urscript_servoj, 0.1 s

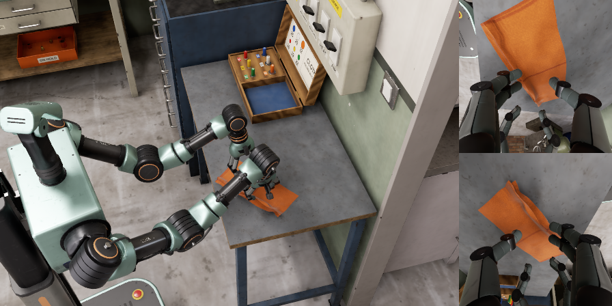R joints 48 -17 67 -1 -110 -161, 633 -56 884, 7 20 -98, -99 13 -5, 44, tips 0 -31 146, 12 30 147, -12 29 147. L joints 49 -18 65 -3 -108 -167, 639 47 885, 10 -18 -98, 100 3 9, 44, tips 0 31 145, 12 -29 147, -12 -30 147. Torso joints 635. Base. Camera 118 -925 2267, 28 59 -76, 89 -46 -3
servoj([0.8457, -0.2907, 1.1637, -0.0097, -1.9118, -2.8113]) # right
rq_move(167) # right
set_thumb([0.000, -0.031, 0.146]) # right
set_index([0.012, 0.030, 0.147]) # right
set_middle([-0.012, 0.029, 0.147]) # right
servoj([0.8553, -0.3166, 1.1431, -0.0585, -1.8837, -2.9094]) # left
rq_move(167) # left
set_thumb([0.000, 0.031, 0.145]) # left
set_index([0.012, -0.029, 0.147]) # left
set_middle([-0.012, -0.030, 0.147]) # left
set_torso([0.635])
set_base([0.000, 0.000, 0.0000])

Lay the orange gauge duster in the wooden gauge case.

servoj([0.8464, -0.2908, 1.1623, -0.0105, -1.9114, -2.8113]) # right
rq_move(166) # right
set_middle([-0.012, 0.030, 0.147]) # right
servoj([0.8555, -0.3162, 1.1425, -0.0570, -1.8830, -2.9092]) # left
rq_move(165) # left
set_index([0.012, -0.030, 0.147]) # left
set_base([0.004, 0.059, -0.0849])
